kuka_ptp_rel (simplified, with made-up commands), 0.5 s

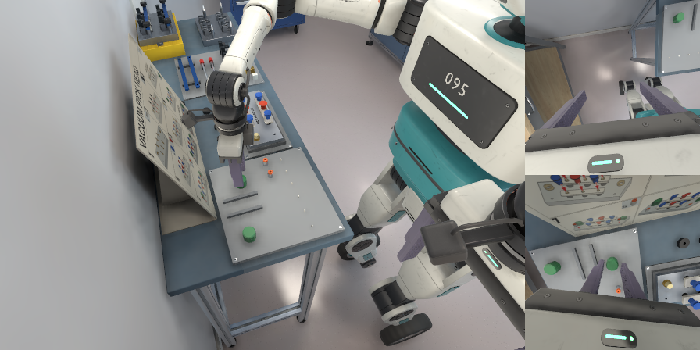R joints 99 34 -107 91 -83 79 -105, 501 -171 40, 0 0 -100, -34 -94 0, 40. L joints 143 61 -114 119 -58 99 -126, 340 275 249, 0 0 -100, 0 -100 0, 128. Torso joints 359. Base. Camera 568 323 653, -16 -60 -78, -95 30 -4

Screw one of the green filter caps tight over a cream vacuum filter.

R: PTP_REL {A1 -2.43, A2 -0.26, A3 -0.28, A4 -0.39, A5 -1.90, A6 -1.60, A7 0.29}
R: GRIP(20.7)
L: PTP_REL {A1 -0.24, A2 0.12, A3 -0.17, A4 0.34, A5 -0.31, A6 -0.36, A7 0.09}
SET_torso({t1 3.0})
